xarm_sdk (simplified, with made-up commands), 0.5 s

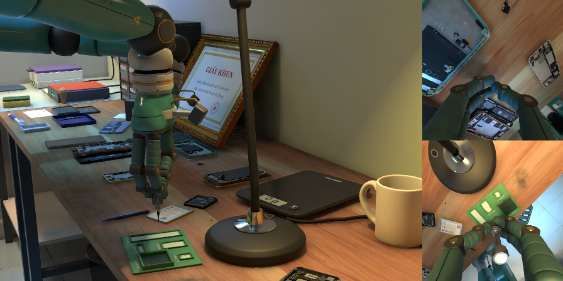R 369 -462 107, 1 0 -100, -73 -68 0, 4, tips 0 -10 145, 12 10 146, -12 13 146. L 563 42 37, -28 -12 -95, -70 -65 29, 0, tips 0 6 145, 12 -4 146, -12 -3 146. Base. Camera 71 -1256 391, 43 87 -25, 89 -45 -2
right.set_servo_cartesian([369.2, -462.1, 106.7, -179.7, -0.3, -47.0])
right.set_gripper_position(25)
right.move_thumb(0.0, -9.7, 145.1)
right.move_index(11.5, 9.5, 145.9)
right.move_middle(-11.5, 12.8, 145.6)
left.set_servo_cartesian([563.1, 41.6, 37.3, 163.2, 5.6, -48.8])
left.set_gripper_position(0)
left.move_thumb(0.0, 5.7, 145.1)
left.move_index(11.5, -3.9, 146.2)
left.move_middle(-11.5, -3.2, 146.3)
base.move(0.0, 0.0, 0.0)

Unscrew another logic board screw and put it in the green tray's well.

right.set_servo_cartesian([356.2, -494.8, 88.5, -180.1, -0.4, -51.3])
right.set_gripper_position(0)
right.move_thumb(0.0, 5.5, 137.9)
right.move_index(11.5, 3.9, 144.0)
right.move_middle(-11.5, -4.1, 137.7)
left.set_servo_cartesian([563.4, 41.7, 37.7, 163.2, 5.6, -48.7])
left.move_thumb(0.0, 3.9, 144.4)
left.move_index(11.5, -2.4, 145.4)
left.move_middle(-11.5, -1.6, 145.9)
